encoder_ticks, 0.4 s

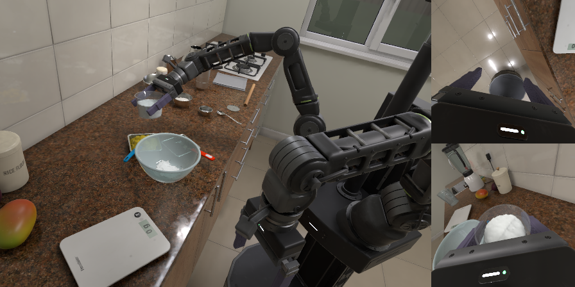R joints 46 13 4 95 60 47 -98, 599 -468 155, 82 31 -48, 27 -95 -15, 94. L joints -27 26 -25 78 -10 80 6, 549 198 157, 0 0 -100, 0 -100 0, 110. Torso joints 539. Camera 839 422 659, -44 -70 -56, -89 43 17
2570,2201,2096,3132,2733,2585,936,94,1736,2344,1764,2939,1939,2954,2121,110,539

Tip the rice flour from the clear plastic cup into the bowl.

2523,2124,2125,3252,2730,2592,1000,90,1736,2343,1764,2940,1939,2954,2121,110,539
